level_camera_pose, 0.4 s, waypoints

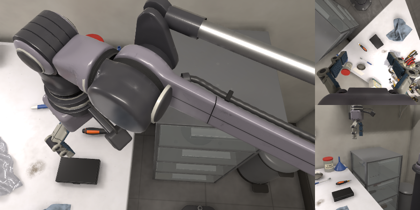R -103 426 166, 0 100 0, -71 0 -70, 106. Camera 1525, 3 89 46, 100 -3 0
R474607291500600500429500430106

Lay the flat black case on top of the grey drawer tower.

R455631291500600501469500405106
